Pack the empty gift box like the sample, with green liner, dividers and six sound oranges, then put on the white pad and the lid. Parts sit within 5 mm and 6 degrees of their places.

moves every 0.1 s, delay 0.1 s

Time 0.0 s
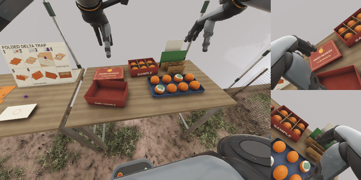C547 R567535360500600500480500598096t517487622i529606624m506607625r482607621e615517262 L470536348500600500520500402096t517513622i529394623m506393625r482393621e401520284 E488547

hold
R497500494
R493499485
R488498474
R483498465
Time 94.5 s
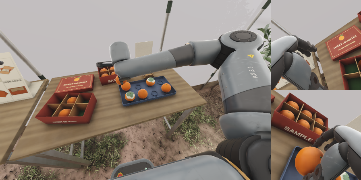C547 R474583357501600500485500599041t516505624i527580625m506545564r487542557e571526318 L377539311500600500536500407096t517513622i529394623m506393625r482393621e383514202 E488547

R451500480500486501500e466501507
R451500480500486501500e465500505
R450501479500485501500e464502503
R450502479500485500500e462503501
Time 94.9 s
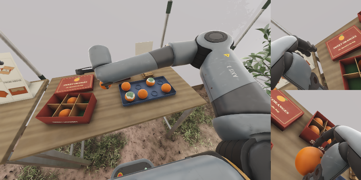C547 R452583348500600500464500593041t516505624i527580625m506545564r487542557e555527322 L377539311500600500536500407096t517513622i529394623m506393625r482393621e383514202 E488547

R451503480500486500500e462506500
R452505481500486501500e464507498
R456507481500487501500e466507496
R466506484500489501500e474506496
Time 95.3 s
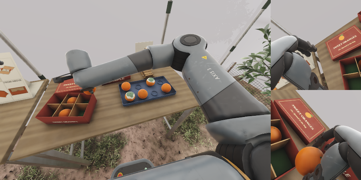C547 R431585339501600500445500583041t516505624i527580625m506545564r487542557e538529322 L377539311500600500536500407096t517513622i529394623m506393625r482393621e383514202 E488547

R477504487500492501500e483505497
R490503493e491502498
R498501497
hold
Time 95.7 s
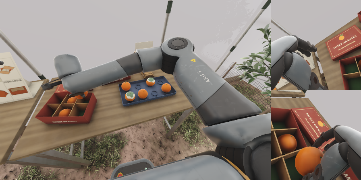C547 R422587335500600500437500578041t516505624i527580625m506545564r487542557e530531320 L377539311500600500536500407096t517513622i529394623m506393625r482393621e384514202 E488547

hold
hold
hold
R500510500
R500521500
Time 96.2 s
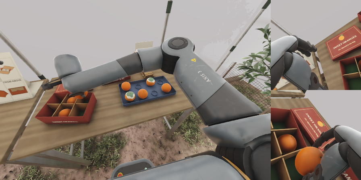C547 R422587335500600500437500578041t516505624i527580625m506545564r487542557e530530320 L377539311500600500536500407096t517513622i529394623m506393625r482393621e383514202 E488547

R500527500
R500526500
R500522500
R500516500
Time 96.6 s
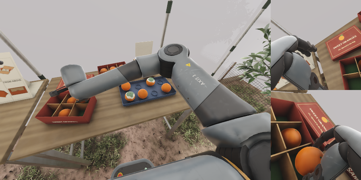C547 R422597335500600500438500578041t516505624i527580625m506545564r487542557e529536321 L377539311500600500536500407096t517513622i529394623m506393625r482393621e383514202 E488547

R501508500
R501502500
hold
hold
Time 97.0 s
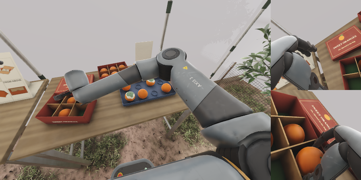C547 R422602335500600500437500578042t516505624i527580625m506545564r487542557e529539321 L377539311500600500536500407096t517513622i529394623m506393625r482393621e383514202 E488547

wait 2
R500500500t501506500i499494499
Rt500501500i500500501
Rt500499500i500501500
Rt500498500i500502500
Rt500496500i500504499
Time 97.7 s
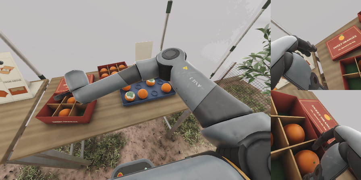C547 R422602335500600500438500578041t516505624i527580625m506545564r487542557e529539321 L377539311500600500536500407096t517513622i529394623m506393625r482393621e383514202 E488547

Rt500498500i500504500
Rt500499500
Rt500501500i501504500
R500495501
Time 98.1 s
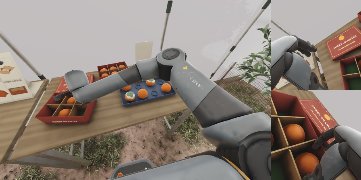C547 R422602335500600500438500578044t517502624i527582625m506545564r487542557e529539321 L377539311500600500536500407096t517513622i529394623m506393625r482393621e383514203 E488547

R500486501e500488499
R500476500i500503500m500500501
R501468500t500502500i500502500
R511470502i500503500m500499505r500499504
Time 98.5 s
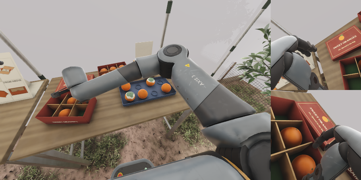C547 R422597335500600500438500578045t517503624i527585625m506545564r487542557e529535320 L377539311500600500536500407096t517513622i529394623m506393625r482393621e383514202 E488547

R528478507500499500500t500501500m500499507r500499505
R542489510499498500500m500499507r500499505
R549497512499497500500m500500506r500499505e551497505
R551502512500497500500r500499505e551497501
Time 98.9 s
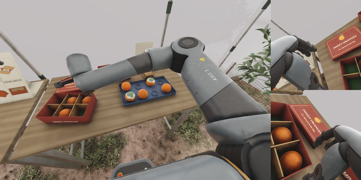C547 R433587337499600500436500577045t517504624i527588625m506543570r487541562e541531322 L377539311500600500536500407096t517513622i529394623m506393625r482393621e384514202 E488547

R552504512500497499500e551498497
R551503512499497499500m500500501e552498493
R550503512499497500500m500500501
R551503512500498500500
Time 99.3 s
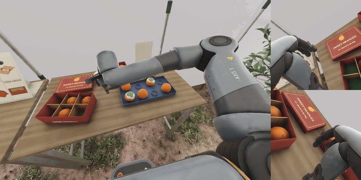C547 R455588343499600500433500574045t517504624i527588625m506543574r487540566e563530321 L377539311500600500536500407096t517513622i529394623m506393625r482393621e383514202 E488547

R551503512500498499500
R551503512500497499500
R551503512499497500500e542495475
R551503512499497500500e537493473
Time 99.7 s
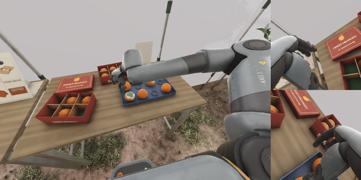C547 R477589348499600500430499571045t517504624i527588625m506543575r487540567e584531313 L377539311500600500536500407096t517513622i529394623m506393625r482393621e383514202 E488547

R551503512
R551504512500498499500
R551503512500497499500
R551503512500497500500
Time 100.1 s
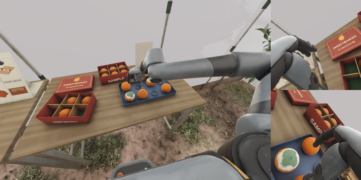C547 R497591353499600500428499569045t517504624i527588625m506543575r487540567e600529301 L377539311500600500536500407096t517513622i529394623m506393625r482393621e383514202 E488547

R551502512500497500500
R551503512
R551503512500497499500
R551503512500497499500
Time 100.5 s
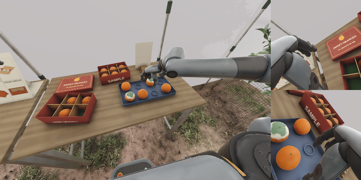C547 R522592359499600500425499566045t517504624i527588625m506543575r487540567e610527288 L377539311500600500536500407096t517513622i529394623m506393625r482393621e383514202 E488547

R550502512500497500500
R550503512499497500500
R549503511499497499500
R542502510500498499500
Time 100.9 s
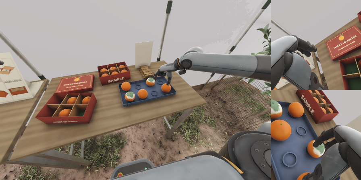C547 R544593364499600500422499562045t517504624i527588625m506543575r487540567e614526279 L377539311500600500536500407096t517513622i529394623m506393625r482393621e383514202 E488547

R531502507500498500500
R519501504
R508500502
hold
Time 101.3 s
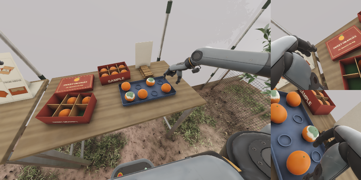C547 R558594367499600500420499560045t517504624i527588625m506543575r487540567e615526276 L377539311500600500536500407096t517513622i529394623m506393625r482393621e383514202 E488547

hold
R495507500t500497500i500503500
R490514501t500496500i500504500
R490519501
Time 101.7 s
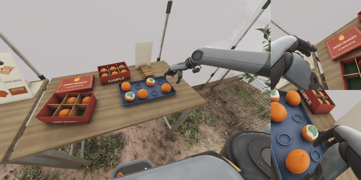C547 R558595367499600500420499560046t517504624i527589625m506543575r487540567e615526277 L377539311500600500536500407096t517513622i529394623m506393625r482393621e383514202 E488547

R492521501e497502508
R496521501e497501507
R499519500
R500519499
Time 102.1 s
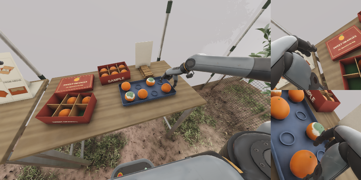C547 R554603368499600500420499560050t517501624i528592625m506543575r487540567e614527280 L377539311500600500536500407096t517513622i529394623m506393625r482393621e383514202 E488547

R500516500
R500509500
hold
hold
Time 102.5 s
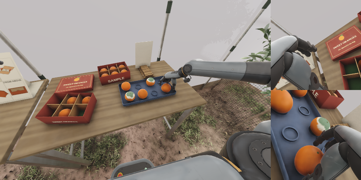C547 R554610368499600500420499560051t517501624i528592625m506543575r487540567e613529282 L377539311500600500536500407096t517513622i529394623m506393625r482393621e383514202 E488547

hold
Rt500504500i499495500
hold
Rt500504500i499495500
Rt500504500i500495500
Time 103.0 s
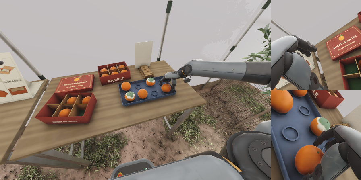C547 R554610368499600500420499560046t517503624i527588625m506543575r487540567e613529282 L377539311500600500536500407096t517513622i529394623m506393625r482393621e383514202 E488547

Rt500504500i500495500
Ri500495500
Rt500499500i500499500
Rt500504500i499495500m500500499r500500499
Rt500509500i499490499m500500497r500500497
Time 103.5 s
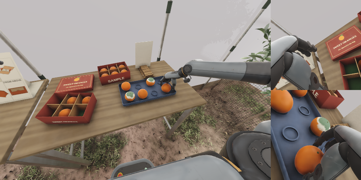C547 R554610368499600500420499560041t517506624i527584625m506543575r487540567e613529282 L377539311500600500536500407096t517513622i529394623m506393625r482393621e383514202 E488547

Rt501512500i499488499
R500495500m500500497r500500497
R500485500t501513500i499489499m500500497r500500497
R500475500i499489499m500500497r500500497
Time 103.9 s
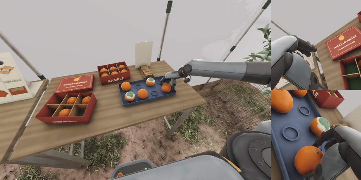C547 R554609368499600500420499560039t516507624i527582625m506544572r487540564e613529282 L377539311500600500536500407096t517513622i529394623m506393625r482393621e383514202 E488547

R500469500m500500497r500500497
R492468497500501500500
R478470491500502499500t503512499m500500497r500501497
R466474486500502499500
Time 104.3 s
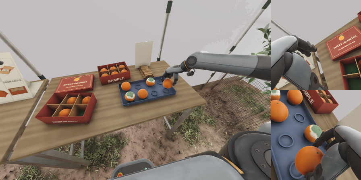C547 R553598367499600500420499561038t515508624i527581625m506544568r487540560e614526279 L377539311500600500536500407096t517513622i529394623m506393625r482393621e383514202 E488547

R456480483500503500500
R451486481500503500500i499488499m500501498r500501499
R450489481500502500500
R450490481500503500500
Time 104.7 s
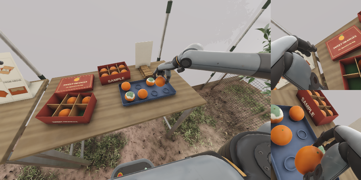C547 R536589360500600500423500564038t517508624i527582625m506544566r487541558e613525280 L377539311500600500536500407096t517513622i529394623m506393625r482393621e383514202 E488547

R450491481500503501500t501511500m500501498r500501499e488497521
R450492480500503501500
R449493480500503500500
R449494480500503500500
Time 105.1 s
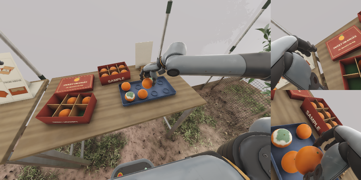C547 R514585352500600500426500567039t516508624i527581625m506545563r486543557e608525289 L377539311500600500536500407096t517513622i529394623m506393625r482393621e383514202 E488547

R450495481500502501500
R450497480500502501500e470500531
R450497480500503501500e465499531
R450498480500503500500e460500531
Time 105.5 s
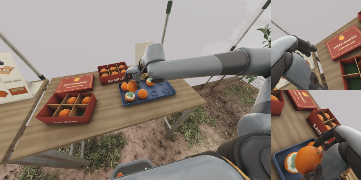C547 R495584344500600500428500569039t516508624i527581625m506545563r486543557e597526303 L377539311500600500536500407096t517513622i529394623m506393625r482393621e383514202 E488547

R450499480500503500500e455501529
R450500481500503501500e453500525
R450501480500502501500e451500521
R450502480501502500500e448501518
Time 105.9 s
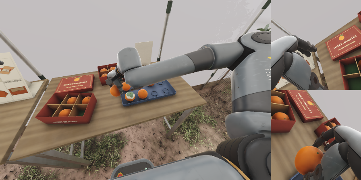C547 R470583334500600500432500573039t516508624i527581625m506545563r486543557e578525315 L377539311500600500536500407096t517513622i529394623m506393625r482393621e383514202 E488547

R450503480500503500500e446502514
R450503480500503501500e447502509
R450504480500502501500e446503504
R451505480501502501500e446502499
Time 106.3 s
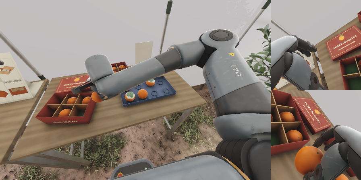C547 R451584327500600499434501575039t516508624i527581625m506545563r486543557e555526321 L377539311500600500536500407096t517513622i529394623m506393625r482393621e383514202 E488547

R453505479501502501500e448502495
R460504481500502501500
R470502485
R483501491
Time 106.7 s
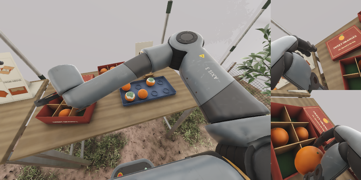C547 R428587317500600500437500578039t516508624i527581625m506545563r486543557e533527320 L377539311500600500536500407096t517513622i529394623m506393625r482393621e384514202 E488547

hold
R500499500
hold
hold
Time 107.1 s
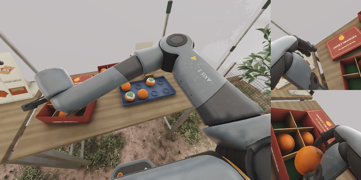C547 R423587315500600500437500578039t516508624i527581625m506545563r486543557e528528319 L377539311500600500536500407096t517513622i529394623m506393625r482393621e383514202 E488547

R500510500
R500522500
R501527500
R501526500e498510501
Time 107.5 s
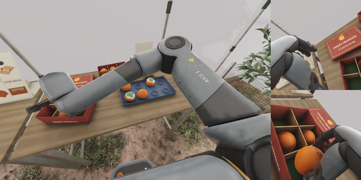C547 R423592315500600500437500578039t516508624i527581625m506545563r486543557e527531319 L377539311500600500536500407096t517513622i529394623m506393625r482393621e383514202 E488547

R500522500
R500516500
R500508500
hold
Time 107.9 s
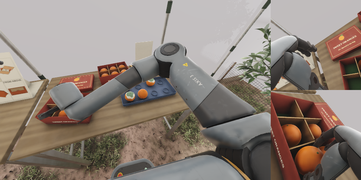C547 R423602315499600500437500578039t516508624i527581625m506545563r486543557e526535320 L377539311500600500536500407096t517513622i529394623m506393625r482393621e383514202 E488547

hold
Rt503512500i499489499
hold
Lm500507500r500502500
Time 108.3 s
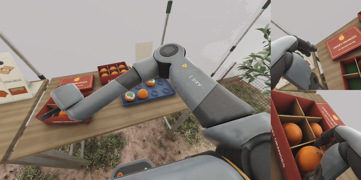C547 R423602315499600500437500578039t517508624i527581625m506545563r486543557e526535320 L377539311500600500536500407096t517513622i529394623m506393625r482393621e383514202 E488547

Lm500533495r502520501
Lm500555474r504551488
Li500501500m500552458r505562459
Lm500529461r503544450
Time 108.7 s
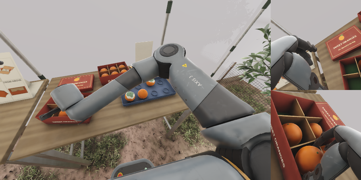C547 R423602315499600500437500578039t517508624i527581625m506545563r486543557e526535320 L377539311500600500536500407080t517513622i529394624m506438610r485430617e383514202 E488547

Lm500510477
Lm500503491r500503485
Lm500501494r500501494
R501500500t500509500i499492500 Lt500497501i499508502r500499495
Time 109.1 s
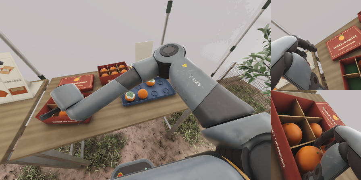C547 R423602315499600500437500578039t517508624i527581625m506545563r486543557e526535320 L377539311500600500536500407070t517513622i529395624m506457578r487461571e383514202 E488547

Rt500503500i500497500 Lt500492502i499510502r500499496
Rt500499500i500501500 Lt500489502
Rt501498500 Lt500490501i500505500
Rt501498500i500501500 Lt500495500i500503500
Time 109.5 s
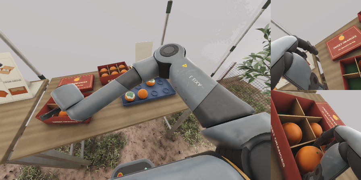C547 R423602315499600500437500578041t517506624i527583625m506545563r486543557e526535320 L377539311500600500536500407057t517504624i528405625m506456575r487460567e383514202 E488547

Ri500504500m500499502r500499502 Lt500497500i500503500
Rt499500500m500500506r500499505 Lt500494501i500506501m500500499r500500499
Rm500500507r500499505 Lt500499500i500501500m500499500r500500499
Rm500500506r500499505 Lt500495500i500504500m500500499
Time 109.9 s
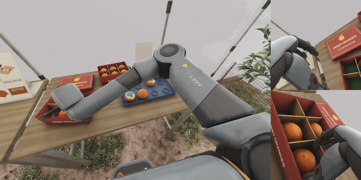C547 R423602315499600500437500578044t517505624i527586625m506545567r487542560e526535320 L377539311500600500536500407048t517498624i527410626m506456574r487460566e383514202 E488547

Rm500499505r500499504 Lt500488500i499511500m500500497r500500497
R500498500r500499503 Lt499502499i500498499m500500501r500500501
R500490500 Lt500506499
R500480500 Lm500500502
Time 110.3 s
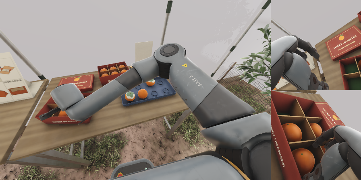C547 R423602315499600500437500578043t517506624i527586625m506544572r487541564e526535320 L377539311500600500536500407038t517491624i527416626m506456573r487460565e383514202 E488547

R501472500 Lt500504500
R503467501500501500500m500500501r500500501e505481498 Li500499500
R515467506500502500500m500500502r500500502
R529468511500504500500 L502500501
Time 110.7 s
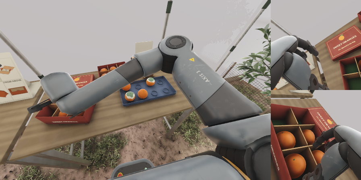C547 R424589316499600500438500578043t517506624i527586625m506544573r487540565e528529319 L377539311500600500536500407051t517500624i528408625m506456575r487460567e383514202 E488547

R539474515499505500500 L511504505500502501500
R544479517499505499500 L521510510500504503500
R546481518500506499500e544488500 L531516515500506504500
R546481518500506499500e545488497 L538520518501507505500
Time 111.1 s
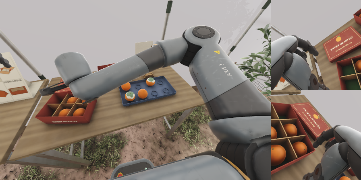C547 R439579321499600499443500582043t517506624i527586625m506544575r487540567e543524321 L381541313498600500534501406051t517500624i528408625m506456575r487460567e382515204 E488547

R546481518500506499500e545490494 L542522520501508505500
R546481518500506499500e545492491 L544523521501508505500
R545481518500505500500e544493488 L543523521500508506500
R545481518499505500500 L543522520500509506500
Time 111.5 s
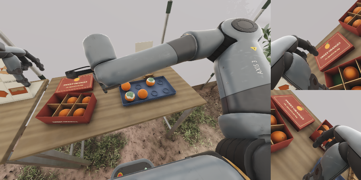C547 R461570330499600500451499587043t517506624i527586625m506544575r487540567e563520318 L401552323490599502521504402051t517500624i528408625m506456575r487460567e377519215 E488547

R546480518499506499500 L543522520501509505500
R546481518500506499500 L543522520501508505500
R545481518500506499500 L543523520501508506500
R545481518500506499500 L543523521501508506500
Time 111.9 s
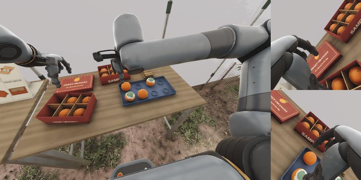C547 R481562338499600500459500591043t517506624i527586625m506544575r487540567e582518311 L420562332482598505508506400051t517500624i528408625m506456575r487460567e372528235 E488547

R546480518500505499500e532495473 L543523521501509505500
R546480518500505500500 L543523520501509505500e514514547
R545480517500506500500 L543522519501508505500e517512545
R545481517500506500500 L543522520501508505500e521512544
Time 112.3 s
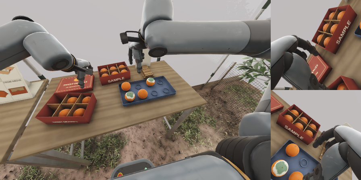C547 R501553346499600500466500594043t517506624i527586625m506544575r487540567e596517299 L438572341475596509494507400051t517500624i528408625m506456575r487460567e376536257 E488547

R545481518500506499500 L542523521501508506500
R545481518500506499500 L542523521501509506500
R544481517500505500500 L543523520501509505500
R541482515500505500500 L543523519501509505500
